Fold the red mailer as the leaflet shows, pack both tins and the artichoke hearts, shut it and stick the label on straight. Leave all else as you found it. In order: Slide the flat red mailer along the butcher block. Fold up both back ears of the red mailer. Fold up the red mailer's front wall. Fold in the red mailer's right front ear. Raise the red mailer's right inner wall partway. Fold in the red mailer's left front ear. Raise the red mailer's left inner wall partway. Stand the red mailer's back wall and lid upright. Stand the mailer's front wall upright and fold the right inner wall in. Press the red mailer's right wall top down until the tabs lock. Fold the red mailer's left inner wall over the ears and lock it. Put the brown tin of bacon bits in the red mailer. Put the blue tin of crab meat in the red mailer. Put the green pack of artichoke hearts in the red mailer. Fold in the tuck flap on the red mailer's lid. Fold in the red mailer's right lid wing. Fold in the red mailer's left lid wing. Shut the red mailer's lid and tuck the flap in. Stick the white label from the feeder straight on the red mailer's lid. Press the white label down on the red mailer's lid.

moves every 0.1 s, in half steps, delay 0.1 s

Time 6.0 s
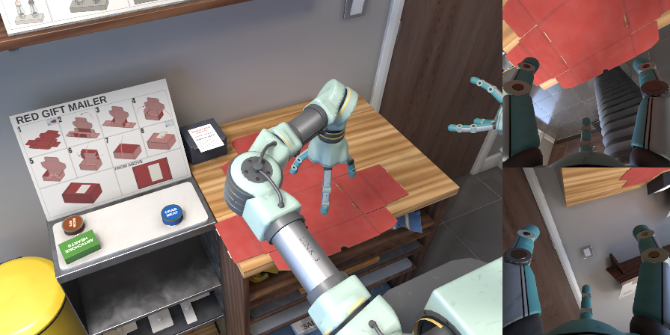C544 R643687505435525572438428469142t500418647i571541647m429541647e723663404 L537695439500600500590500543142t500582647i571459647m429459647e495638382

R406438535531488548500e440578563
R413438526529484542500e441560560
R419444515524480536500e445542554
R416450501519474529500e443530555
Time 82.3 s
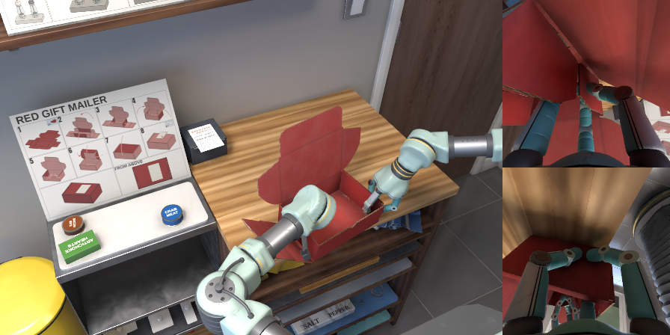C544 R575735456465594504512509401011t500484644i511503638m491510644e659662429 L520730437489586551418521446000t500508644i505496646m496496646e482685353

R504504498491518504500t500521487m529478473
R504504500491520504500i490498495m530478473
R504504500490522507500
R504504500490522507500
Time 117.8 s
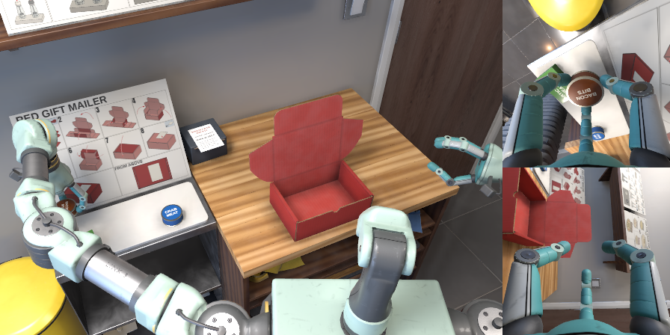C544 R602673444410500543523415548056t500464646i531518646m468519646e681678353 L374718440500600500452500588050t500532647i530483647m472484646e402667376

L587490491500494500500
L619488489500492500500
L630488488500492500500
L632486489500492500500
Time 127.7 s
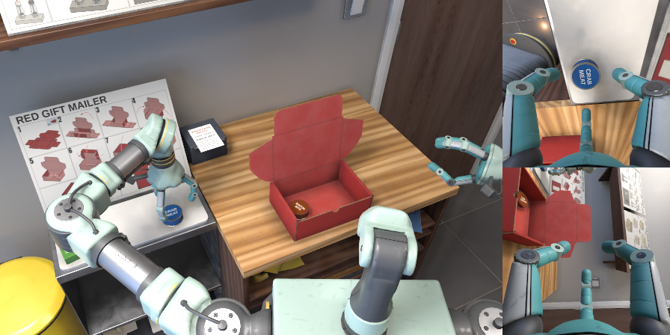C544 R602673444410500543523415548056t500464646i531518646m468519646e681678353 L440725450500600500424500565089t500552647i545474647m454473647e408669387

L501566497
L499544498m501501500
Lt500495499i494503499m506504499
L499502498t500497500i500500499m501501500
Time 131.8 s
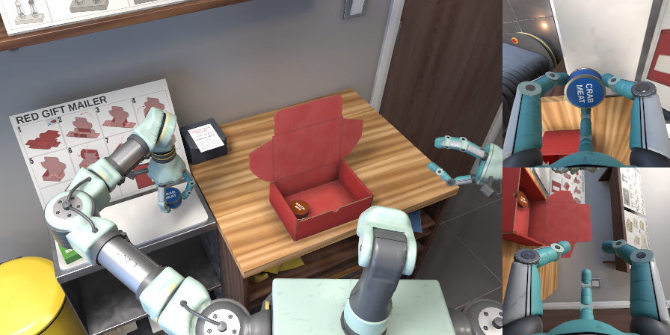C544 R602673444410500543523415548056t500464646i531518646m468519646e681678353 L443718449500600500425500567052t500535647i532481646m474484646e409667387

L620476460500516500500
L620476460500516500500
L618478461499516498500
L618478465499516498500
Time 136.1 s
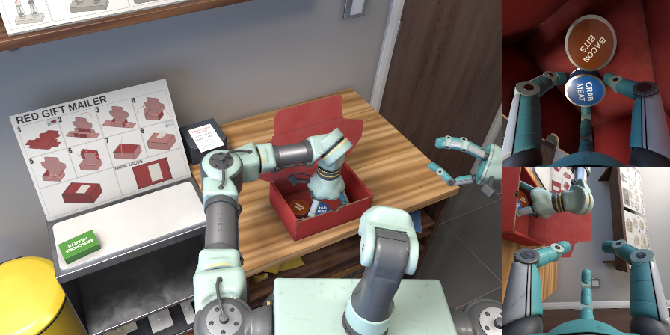C544 R602673444410500543523415548056t500464646i531518646m468519646e681678353 L542737453500600500459499591058t500538647i534480647m471483646e477676427

Lt500518500i516491500m481489500
Lt500517500i514492500m482490500
Li508495500
hold
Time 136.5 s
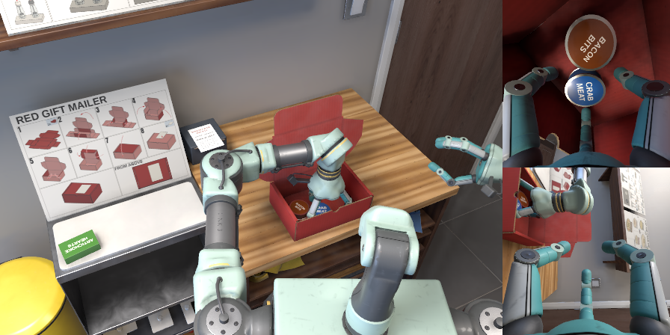C544 R602673444410500543523415548056t500464646i531518646m468519646e681678353 L542737453500600500459499591095t500556647i549472647m453473647e477676427

hold
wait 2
L499492498
L499456498
L498416496
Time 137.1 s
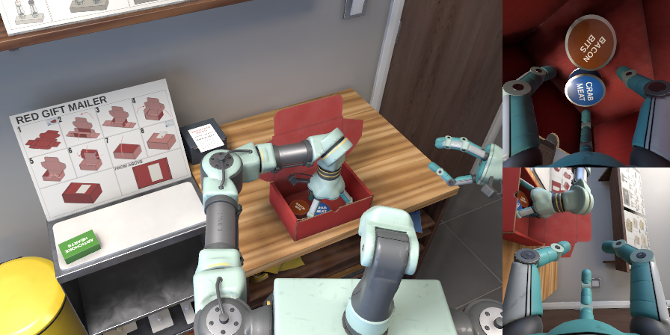C544 R602673444410500543523415548056t500464646i531518646m468519646e681678353 L542737454500600500459499591100t500558647i550471647m450471646e477676427

L497382497
L493378494499498498500
L470390487499488498500
L444410476500476500500
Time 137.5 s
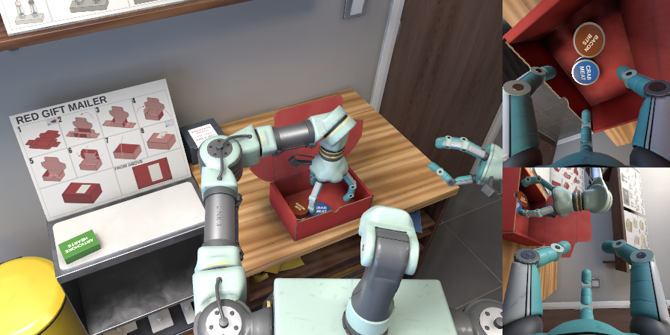C544 R602673444410500543523415548056t500464646i531518646m468519646e681678353 L542718453500600500459500591100t500558647i550471647m450471646e477665425

L409444465500462500500
L390472456500452500500e396500481
L378492452500446500500e381522476
L377498450498444501500e383524469
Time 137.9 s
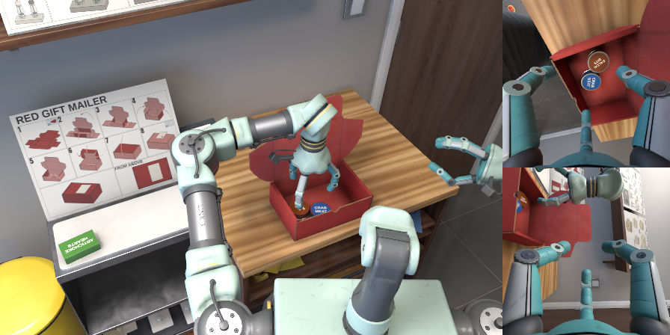C544 R602673444410500543523415548056t500464646i531518646m468519646e681678353 L527709447500600501439499579100t500558647i550471647m450471646e464658422

L376498453498446501500
L376498455498448501500
L374498458498450501500
L373500461500452500500
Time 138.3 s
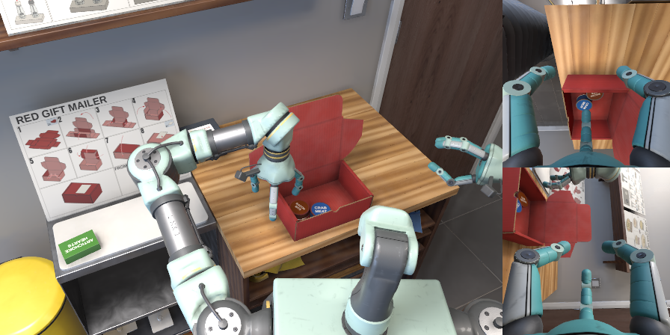C544 R602673444410500543523415548056t500464646i531518646m468519646e681678353 L506709439500600501417500555100t500558647i550471647m450471646e443662416

L372500465500454500500
L371502468500458500500
L371502472498460501500
L370504475498462501500
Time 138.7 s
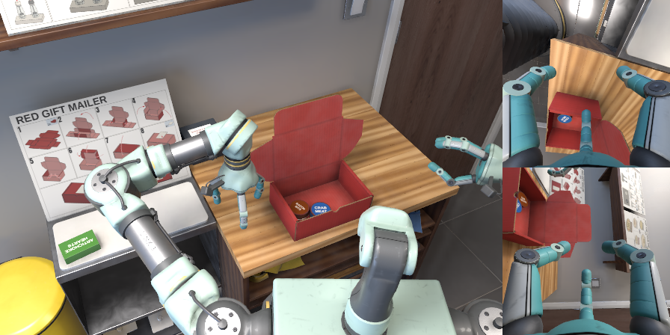C544 R602673444410500543523415548056t500464646i531518646m468519646e681678353 L483710434500600501405500531100t500558647i550471647m450471646e424665404

L370504479498464501500
L370504479500466500500
L368504482500468500500
L368506482500468500500
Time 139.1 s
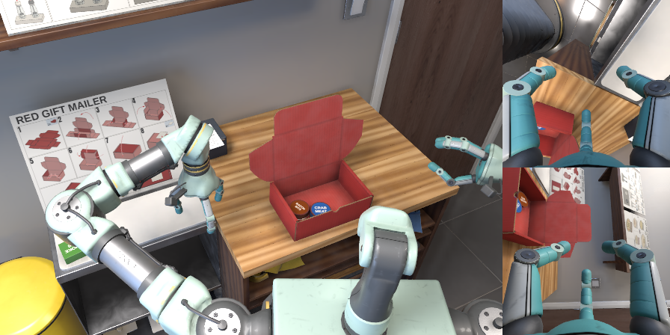C544 R602673444410500543523415548056t500464646i531518646m468519646e681678353 L461711430500600501400500509100t500558647i550471647m450471646e409667388

L369506484500468500500
L370504486500468500500
L372504485501468502500
L371506483499468503500
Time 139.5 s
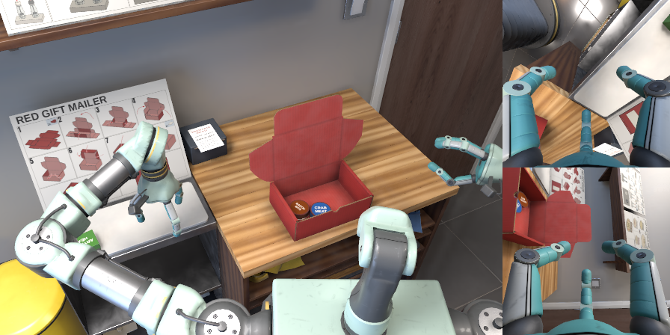C544 R602673444410500543523415548056t500464646i531518646m468519646e681678353 L438712427501600501401501490100t500558647i550471647m450471646e400670372

L371506483499468503500
L369506484500468500500
L370504486500468500500
L369504484501468502500
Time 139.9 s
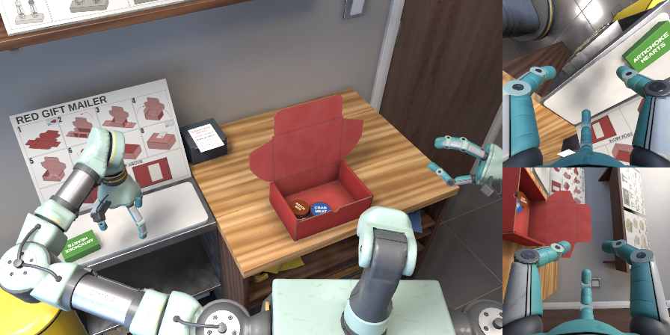C544 R602673444410500543523415548056t500464646i531518646m468519646e681678353 L415713425501600500404501471100t500558647i550471647m450471646e395672361

L371504483501468502500
L371504483501468502500
L372504485501468502500
L378504484499470503500
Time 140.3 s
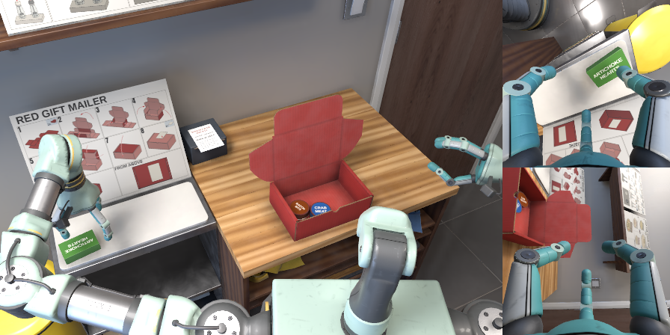C544 R602673444410500543523415548056t500464646i531518646m468519646e681678353 L393714422501600500412501453100t500558647i550471647m450471646e394674354

L415502488499480503500
hold
L493498499501498502500
hold
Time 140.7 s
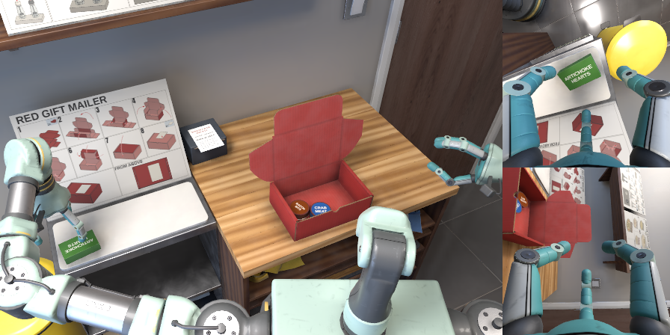C544 R602673444410500543523415548056t500464646i531518646m468519646e681678353 L379715421501600500418500443100t500558647i550471647m450471646e394674354

hold
L507528501t500495499i497502499m504502500
L510558502500502500500t500494499i492505499m505503500
L510580502t500495500i496502500
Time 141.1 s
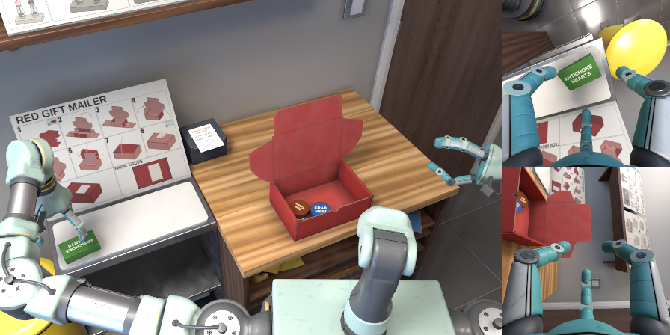C544 R602673444410500543523415548056t500464646i531518646m468519646e681678353 L379718421500600500418500443096t500556647i549472647m452472646e394674354

L505576502i495503500m505503500
L502568499
L501560497t500499500
L501540497t500497500
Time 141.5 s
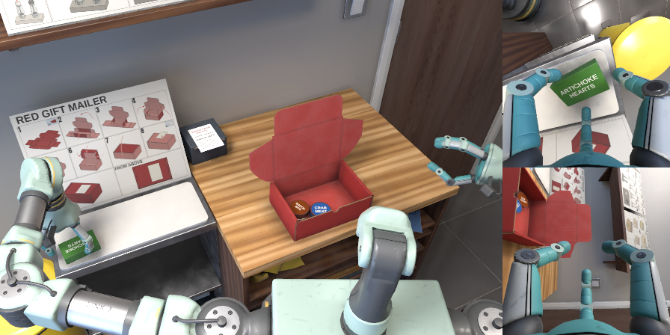C544 R602673444410500543523415548056t500464646i531518646m468519646e681678353 L380731422500600500417500444085t500553647i543475646m457475646e393678353

Li496502500m504502500
L502502499t500493499i490506499m510506499
Lt500499500i501500500m499500500
hold
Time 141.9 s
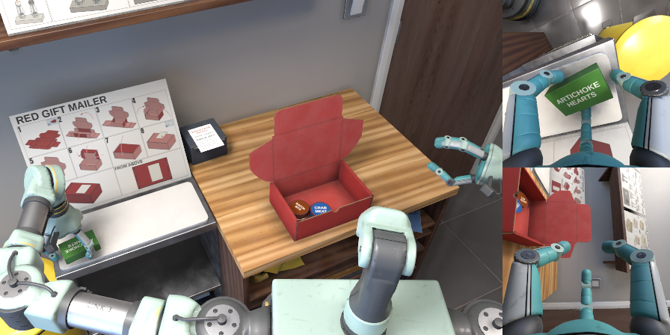C544 R602673444410500543523415548056t500464646i531518646m468519646e681678353 L380736422500600500417500444072t500547646i537479646m463479646e393679352

hold
hold
Li501499500
L504496498
hold
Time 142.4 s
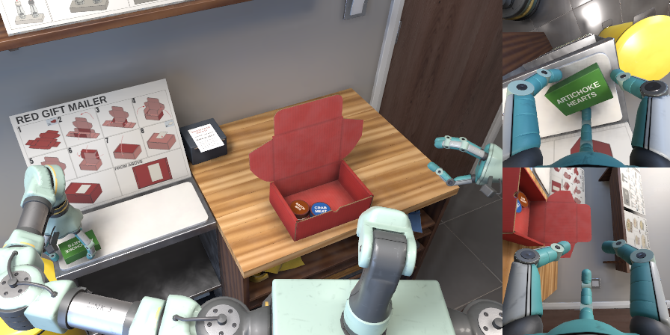C544 R602673444410500543523415548056t500464646i531518646m468519646e681678353 L380736422500600500417500444082t500549647i542476646m458476646e393679352

hold
hold
Lt500496500i496502500m504502500
Lt500488500i490506500m511506500
Lt500488500i490506500
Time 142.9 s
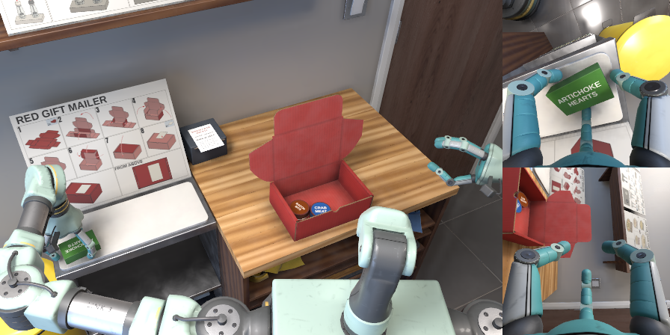C544 R602673444410500543523415548056t500464646i531518646m468519646e681678353 L380735422500600500417500444078t500547647i541476646m459477646e393679352

Lt500488500i490506500m510506500
Lt500501500i490506500m507504500
Lt500495499i495503499m506503499
Lt500490497i489506496m512507496
Lt500484495i484508494m518509494
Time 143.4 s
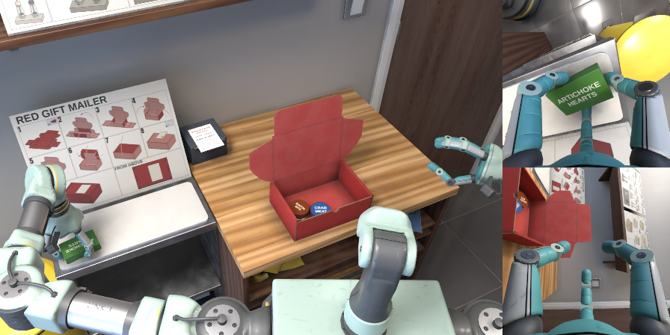C544 R602673444410500543523415548056t500464646i531518646m468519646e681678353 L380735422500600500417500444061t500540647i534481647m466482647e393679352

Li483509494m517509494
Lt500486496
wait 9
L501486497
L501472497
L501448497
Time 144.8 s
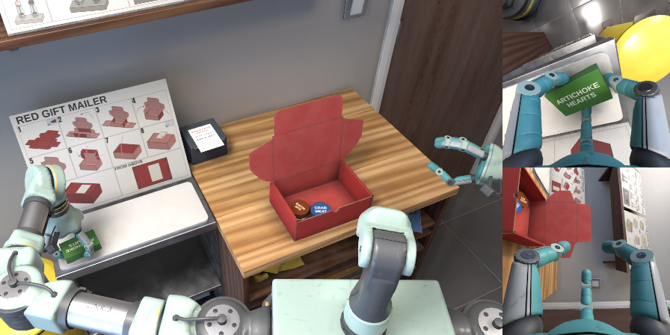C544 R602673444410500543523415548056t500464646i531518646m468519646e681678353 L380735422500600500417500444059t500537646i533481646m467481646e393679352

L501430497
L502416499
L502416499
L502440499
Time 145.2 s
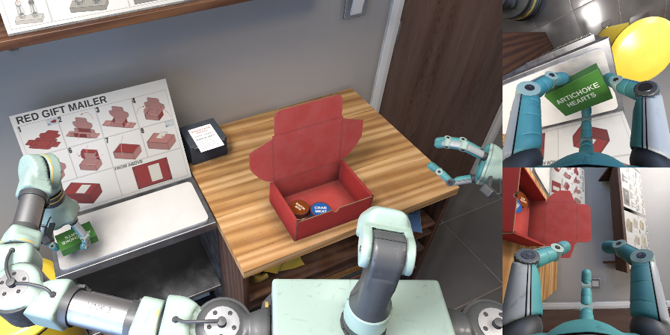C544 R602673444410500543523415548056t500464646i531518646m468519646e681678353 L380725422500600500417500444059t500537646i533481646m467481646e393677353

L501468497
hold
hold
L501498497
